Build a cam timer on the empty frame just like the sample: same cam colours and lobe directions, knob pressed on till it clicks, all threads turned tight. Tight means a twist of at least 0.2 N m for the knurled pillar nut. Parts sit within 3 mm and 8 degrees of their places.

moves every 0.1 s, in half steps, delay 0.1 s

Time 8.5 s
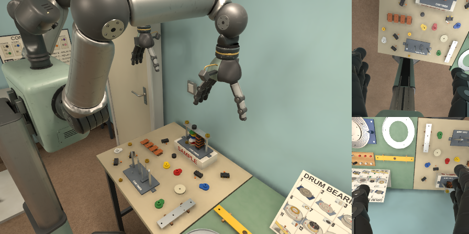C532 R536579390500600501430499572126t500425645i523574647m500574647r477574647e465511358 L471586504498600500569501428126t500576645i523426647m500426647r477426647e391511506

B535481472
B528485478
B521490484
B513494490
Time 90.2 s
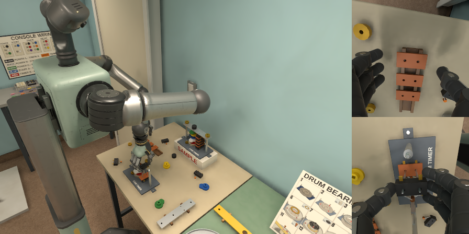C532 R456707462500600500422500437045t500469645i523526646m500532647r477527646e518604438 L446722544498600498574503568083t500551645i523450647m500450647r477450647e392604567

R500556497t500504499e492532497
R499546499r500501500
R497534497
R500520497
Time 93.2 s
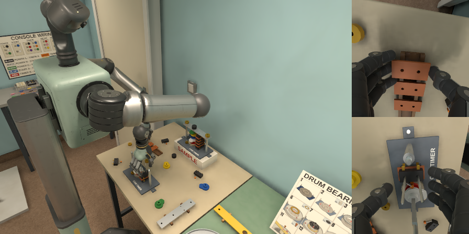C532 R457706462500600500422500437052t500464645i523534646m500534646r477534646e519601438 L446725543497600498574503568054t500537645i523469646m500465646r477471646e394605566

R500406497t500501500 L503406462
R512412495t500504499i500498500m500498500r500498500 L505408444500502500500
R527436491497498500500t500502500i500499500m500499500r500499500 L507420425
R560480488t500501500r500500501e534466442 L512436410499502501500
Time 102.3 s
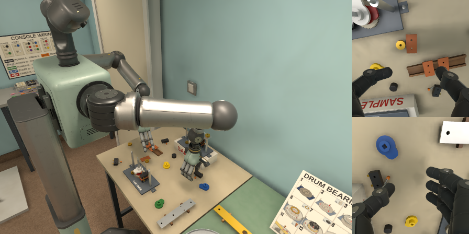C532 R520709452497600497429496429048t500466645i523533646m500532647r477532647e532590397 L452699505500600498476502597061t500546644i523397629m500468632r477399631e414594560

L501484501500574500500t500491489m500502498e510476496
L501484501503576500500t500491487e512480495
L503486503501576499500t500493493e512474495
L504488504500576500500t500498503i500502502m500505499r500500499e506484497
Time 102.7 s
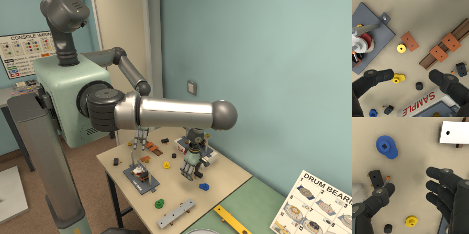C532 R520709452497600497429495429048t500466645i523533646m500532647r477532647e532590397 L453696505499600499533501594047t500534631i523397629m500470630r477399631e416589559

L507494505500576500500t500504504i500500499m500501500r500498498e503500497
L504506504500576500500t500500498r500498498e507502493
L503512503501576499500t500499497m500499500
L503514503501576499500t500497498i500499499m500503499r500498498
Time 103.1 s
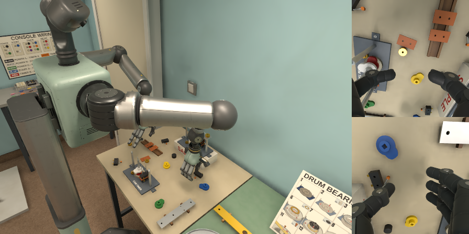C532 R520709452497600497429495429048t500466645i523533646m500532647r477532647e532590398 L454697506499600499579501561045t500534631i523401632m500471630r477400632e417588558

L501516501501576499500t500499498i500497497m500499501r500497497
L500514500500576500500t500499499m500501500e513490493
L499516501500576500500t500498498i500497498m500498501r500497497
L501516501501576499500
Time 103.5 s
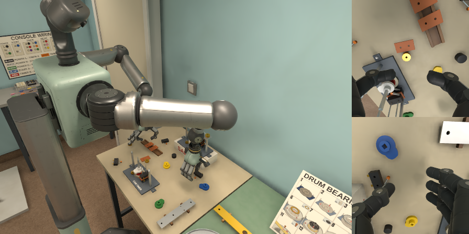C532 R520709452497600497429496429048t500466645i523533646m500532647r477532647e532590397 L455701507499600500600501507043t500533630i523401633m500472630r477401632e420587557

L500516500501576499500i500496496r500497498
L497520500500578500500m500499500
L497524500500576500500r500496496
L497528500499570499500i500499499
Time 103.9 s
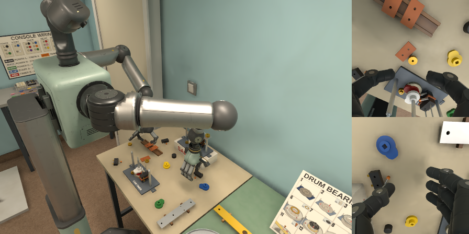C532 R520709452497600497429496429048t500466645i523533646m500532647r477532647e533590397 L455704507499600500590501457044t500532629i523398629m500470631r477399631e422586555

L499550501500550500500e503540494
L499576501e493578495
L496580501
L496566501e492558494
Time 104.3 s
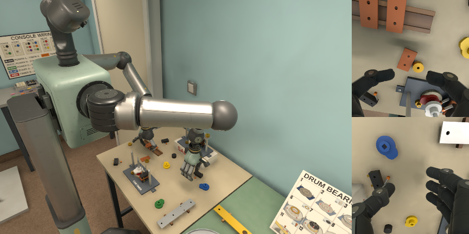C532 R520709452497600497429496429048t500466645i523533646m500532647r477532647e532590397 L455720507499600500574501433044t500532629i523397629m500470631r477397629e423599553

L497536500500500497500e492536497
Le493516501
L497500500
hold
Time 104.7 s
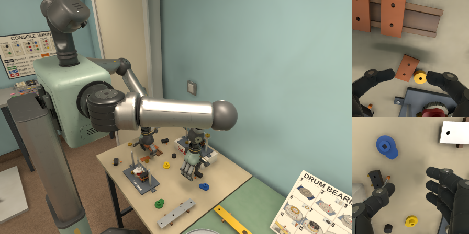C532 R520709452497600497429496429048t500466645i523533646m500532647r477532647e532590397 L455725507500600500574500433044t500532629i523397629m500470631r477397629e421604553

hold
hold
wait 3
L496504501
L497516503
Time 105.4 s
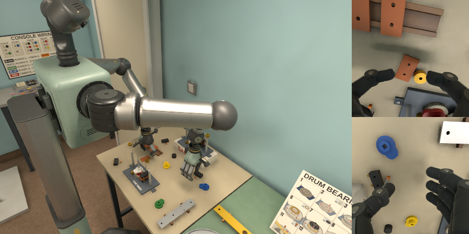C532 R520709452497600497429496429048t500466645i523533646m500532647r477532647e533590397 L455725507500600500574500433044t500532629i523397629m500470631r477397629e421604553

L499526501500498500500
L497530500
L497530500
L497522500
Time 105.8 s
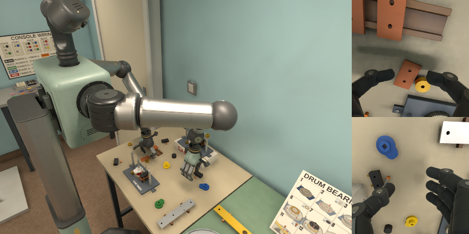C532 R520709452497600497429495429048t500466645i523533646m500532647r477532647e533590397 L455731507500600500575500434044t500532629i523397629m500470631r477397629e421607552

L497514500
L497508500
L497504500
L497502500
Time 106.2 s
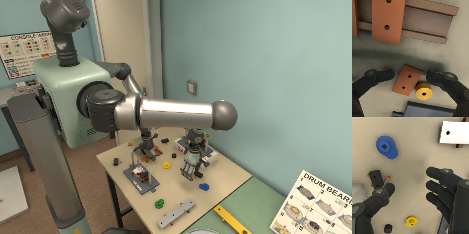C532 R520709452497600497429496429048t500466645i523533646m500532647r477532647e533590397 L455734507500600500575500434044t500532629i523397629m500470631r477397629e421610551

L497502500
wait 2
Lt500498500m500501500
Lt500494500m500504500
Lt500494500m500505500
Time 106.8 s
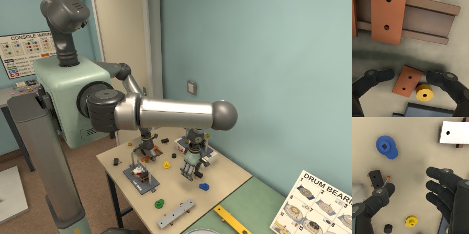C532 R520709452497600497429496429048t500466645i523533646m500532647r477532647e533590397 L455734507500600500575500434043t500531629i523397629m500471631r477397629e421610551

Lt500495500m500505500
Lt500496500m500505500
Lm500505500
Lm500505500
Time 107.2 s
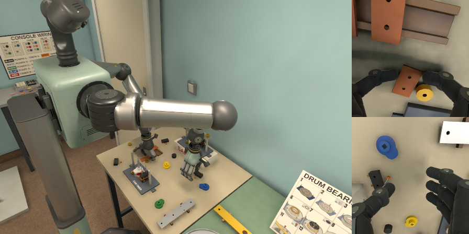C532 R520709452497600497429496429048t500466645i523533646m500532647r477532647e533590397 L455734507500600500575500434031t500526629i523397629m500477631r477397629e421610551

Lt500497500m500505500
Lm500505500
Lt500496499m500505500
L499500499t500499498i500501501m500503498r500501501
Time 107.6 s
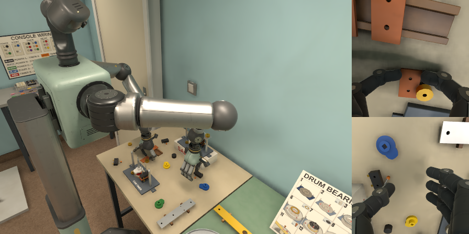C532 R520709452497600497429496429048t500466645i523533646m500532647r477532647e533590397 L455734507500600500575500434025t500524630i523397629m500481631r477397629e421610551

Lt500498498i500504504m500505497r500504504
Li500506505r500506505
L497500500t500496498i500506505m500506497r500506505
Li500506505r500506505
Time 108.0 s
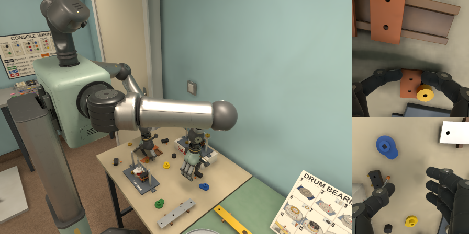C532 R520709452497600497429496429048t500466645i523533646m500532647r477532647e532590397 L455734507500600500575500433025t500524629i523402633m500481631r477401633e422610550

L497500500i500506505r500506505
hold
hold
L499502499
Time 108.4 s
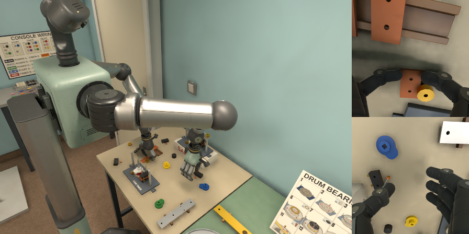C532 R520709452497600497429496429048t500466645i523533646m500532647r477532647e532590397 L455734507499600501575501433025t500524629i523405635m500481631r477404635e422610550

hold
L499500499
hold
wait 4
L499492499
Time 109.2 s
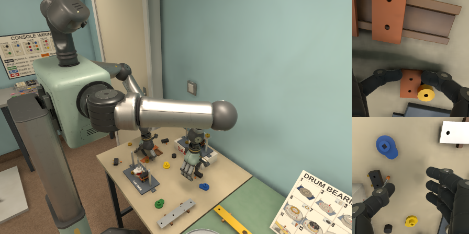C532 R520709452497600497429496429048t500466645i523533646m500532647r477532647e532590397 L455734507499600501575501433025t500524629i523405636m500481631r477405636e422610550

L499484499e487502509
L499482501e483504511
L497482500e483504511
L497480500
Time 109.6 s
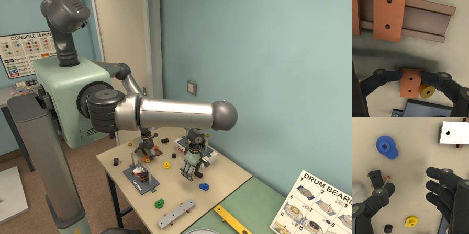C532 R520709452497600497429496429048t500466645i523533646m500532647r477532647e533590397 L455731507500600500575500433025t500524629i523408638m500481631r477408638e419611552

L497480500500498500500
L500478500500490500500
L500478500500480500500
L501484501500472500500
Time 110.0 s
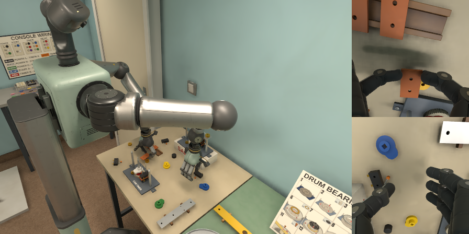C532 R520709452497600497429495429048t500466645i523533646m500532647r477532647e532590397 L455727507500600500578500438025t500524629i523408638m500481631r477408638e418609554

L503492503500468500500
L504496502500464500500
L503498503500464500500
L504498502500464500500
